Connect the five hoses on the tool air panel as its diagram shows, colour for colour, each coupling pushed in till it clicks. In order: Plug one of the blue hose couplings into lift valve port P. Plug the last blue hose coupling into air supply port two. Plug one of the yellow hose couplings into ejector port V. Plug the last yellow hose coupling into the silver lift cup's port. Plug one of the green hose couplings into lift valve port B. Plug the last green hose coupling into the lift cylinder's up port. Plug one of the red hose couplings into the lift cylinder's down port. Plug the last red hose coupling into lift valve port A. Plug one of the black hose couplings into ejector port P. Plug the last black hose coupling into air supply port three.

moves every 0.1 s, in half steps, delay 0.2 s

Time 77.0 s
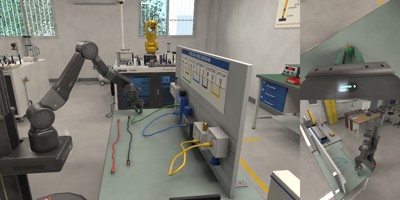C519 R482646615521582554593501462028e413529553

R499498498503500498500
R499498498
R499498498500500500472
hold
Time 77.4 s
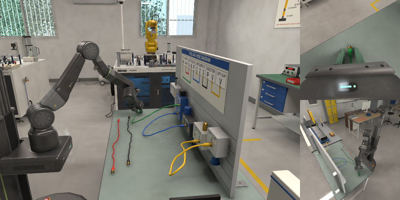C519 R483647615525575561593500462028e415530552

hold
hold
hold
hold
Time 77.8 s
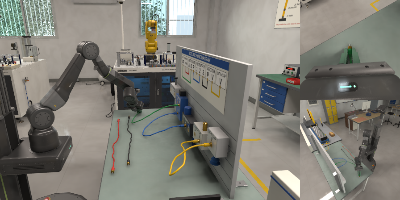C519 R483647615525575561593500462012e415530552

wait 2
R499494498
R499486498498500501500
R499472498493500504500
R500460496485502507500
R508450495480512510500
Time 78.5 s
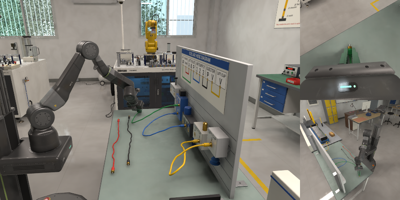C519 R483645615525576561593500462012e414529551

R517442494480524510500
R528436496489538505500
R536436497497550499500
R537438498504554495500
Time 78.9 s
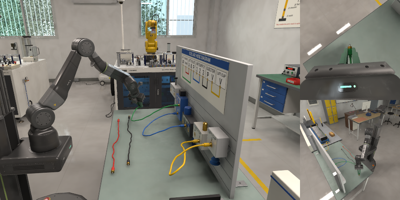C519 R486634615526584547588501452012e408525552

R538442497507554493500
R538446497508552490500
R541448498509550487500
R544448499508550486500
